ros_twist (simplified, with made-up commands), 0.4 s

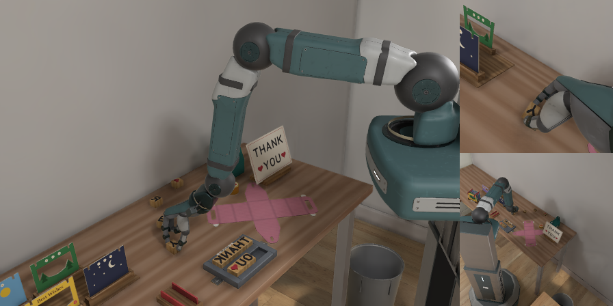R 614 -117 25, 16 22 -96, 82 -57 1, 15, tips 16 26 124, 15 68 126, 7 44 69. Base. Camera 347 900 811, 9 -89 -45, -100 -9 -3

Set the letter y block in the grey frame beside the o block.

twist: {linear: {x: 0.001, y: 0.001, z: -0.001}, angular: {x: -0.40, y: 0.20, z: 0.59}}
gripper: {position: 0.000}
thumb: {thumb_x: 0.000, thumb_y: 0.000, thumb_z: 0.000}
index: {index_x: 0.000, index_y: 0.000, index_z: 0.000}
middle: {middle_x: 0.000, middle_y: 0.000, middle_z: 0.000}
cmd_vel: {linear: {x: 0.000, y: 0.000}, angular: {z: 0.000}}
